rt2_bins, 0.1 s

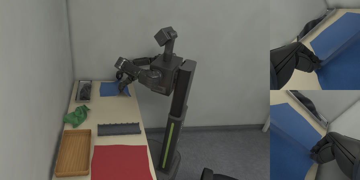R 588 -235 57, 5 5 -100, 81 59 7, 0, tips 11 32 104, 17 42 105, 3 41 105, -11 39 102, -23 40 92. L 460 -68 58, 9 0 -100, -80 -59 -7, 0, tips 13 -32 105, 19 -41 105, 4 -41 105, -10 -38 102, -23 -40 92. Base. Camera -340 1353 1069, 36 -77 -52, -88 -46 7

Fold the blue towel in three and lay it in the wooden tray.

0 127 129 135 129 127 126 255 128 128 128 128 128 128 128 128 128 128 128 128 128 128 128 129 129 135 129 125 126 255 128 128 128 128 128 128 128 128 128 128 128 128 128 128 128 128 128 128
